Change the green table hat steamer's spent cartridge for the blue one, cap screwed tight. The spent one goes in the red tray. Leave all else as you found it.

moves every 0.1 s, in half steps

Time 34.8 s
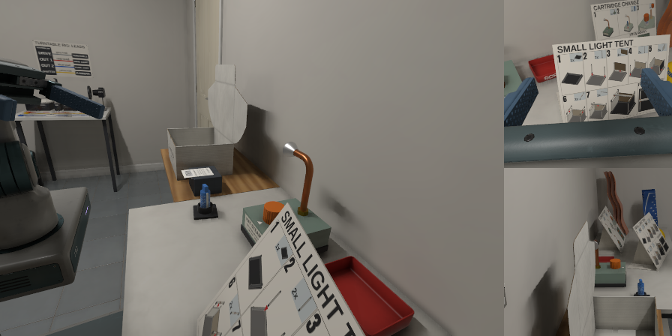C522 R448515321594529485489484402110e342471397

hold
R510502516500492504500
R523504542498482510500
R537506571494470516500
R545508595492460522500
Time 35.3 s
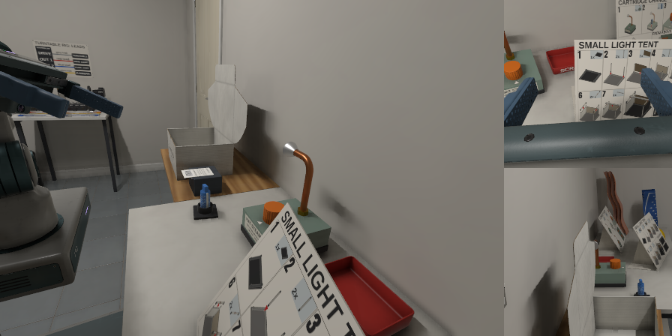C522 R454516332593537499507481402110e342471396

R545508611488456526500e514496500
R538508617484454528500e516498506
R528504618478454526500e514500510
R522502618476454524500e508500510
R516496616470456522500e502502510
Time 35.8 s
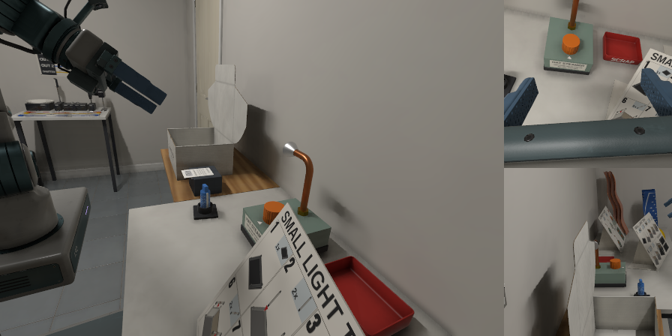C522 R462517363576560525550471418110e345471397

R512490616466458518500e498506514
R508480612464462510500e494510526
R507472610462464503500e490512528
R505464604464468498500e484514524
R503460594468472492500
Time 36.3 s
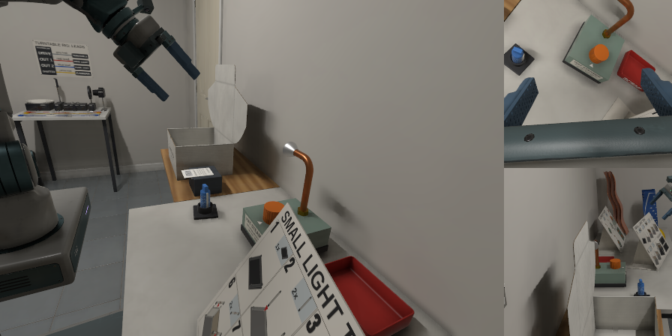C522 R464510391564572525573451452110e342473403

R501460578476480490500
R501466560484486490500
R502478536492490492500
hold
R500498502
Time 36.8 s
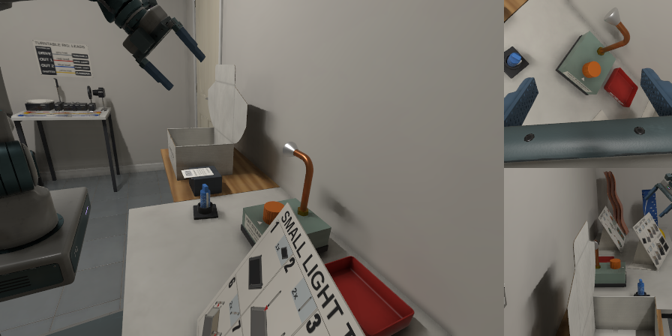C522 R464504402567571523574442465110e339476406

R500500500500500500500
R500500500500500500464
R510512494496498504500
R526534488492496508500
R546558483490492512500
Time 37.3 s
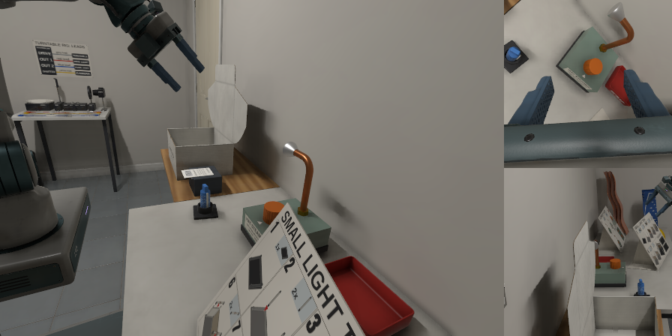C522 R468509401564574522576444469074e342474404

R558574479486488516500
R566584475484486520500e597462447
R568588475482486522500
R560580477486488520500
R548564481490490516500
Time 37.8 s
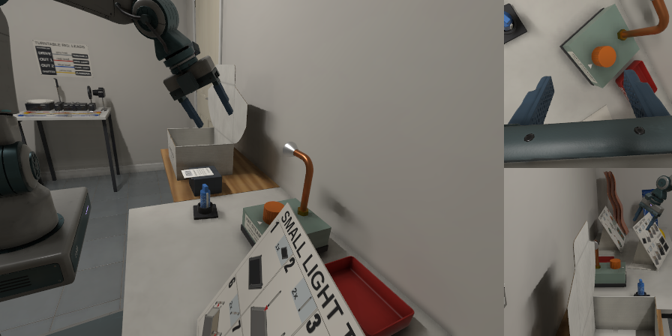C522 R484530395547586518588455485074e367465388

R538552485490490512500
R536546486490490510500e582500357
R542548483492490512500e600518347
R552560483490488514500e616534382
R560574483488486518500e623544426
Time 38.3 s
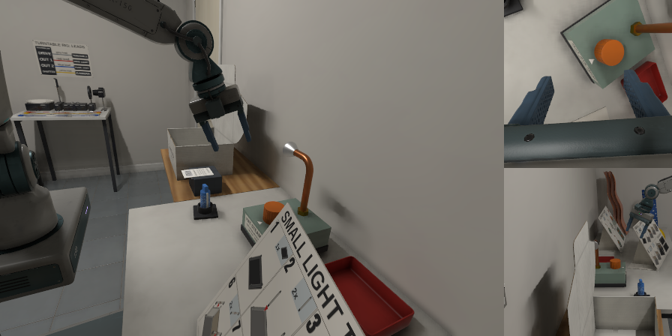C522 R496545391535593514594465498074e392467354

R562580483488486522500e629554452
R566584481486488524500e630566468
R568586485486488526500
R564584493488488526500
R560578497488490524500
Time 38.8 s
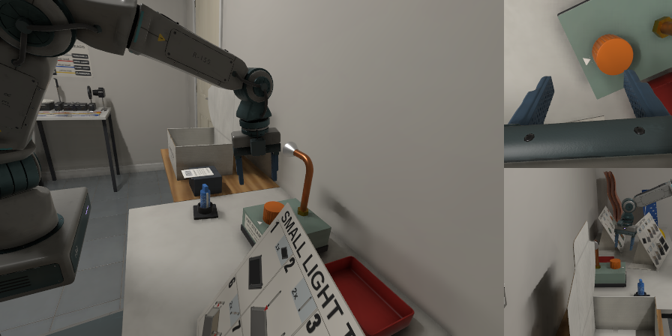C522 R513567387511599506599488512074e426485347

R552566499488494520500
R540550501492496516500
R524530500494498512500
R510512498
hold
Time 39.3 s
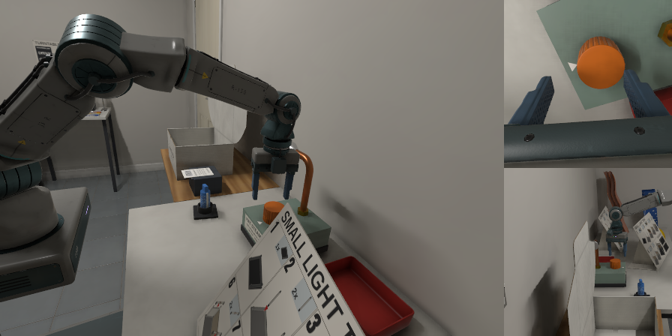C522 R521577388499600499599501515074e442499353

R498498500
hold
hold
R512520502e514520494
R522542504502500500500e524532498
